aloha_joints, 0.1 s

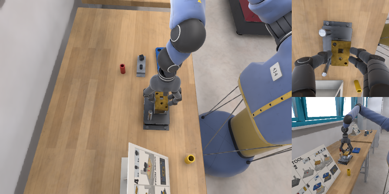R joints 124 25 -111 123 -68 23 15, 596 -34 97, -2 1 -100, -99 13 2, 50, tips 0 -36 176, 15 36 178, -15 36 178. Torso joints 558. Base. Camera 728 305 801, -8 -45 -89, -99 11 4
[2.159, 0.442, -1.939, 2.155, -1.181, 0.395, 0.255, 0.33, 0.000, -0.036, 0.176, 0.015, 0.036, 0.178, -0.015, 0.036, 0.178, 0.558, 0.000, 0.000, 0.000]

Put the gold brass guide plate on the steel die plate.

[2.147, 0.443, -1.944, 2.159, -1.175, 0.379, 0.255, 0.23, 0.000, -0.008, 0.167, 0.015, 0.013, 0.172, -0.015, 0.013, 0.172, 0.559, 0.000, 0.000, 0.000]
